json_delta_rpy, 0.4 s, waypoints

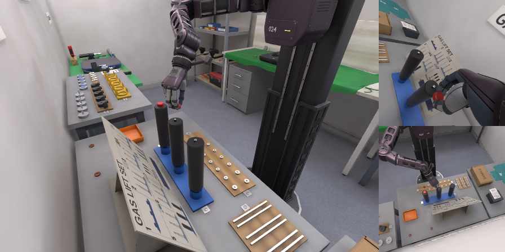R 529 -30 275, 0 0 -100, 88 48 0, 18, tips 13 25 105, 20 54 105, 5 56 105, -8 36 48, -18 35 43. Base. Camera 784 490 561, -42 -73 -54, -86 51 -2

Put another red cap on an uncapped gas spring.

{"arm": {"position": {"x": 25.3, "y": 26.3, "z": 6.1}, "rotation": {"roll": 0.0, "pitch": -0.2, "yaw": 0.0}, "grip": 0.04, "thumb": {"thumb_x": 0.8, "thumb_y": 8.9, "thumb_z": -2.1}, "index": {"index_x": -0.7, "index_y": -3.8, "index_z": -0.9}, "middle": {"middle_x": 0.0, "middle_y": -4.5, "middle_z": -1.8}, "ring": {"ring_x": -0.9, "ring_y": -0.3, "ring_z": 0.3}, "little": {"little_x": 0.2, "little_y": 0.0, "little_z": 0.0}}, "base": {"forward": -0.4, "left": 0.3, "turn_left": 0.0}}
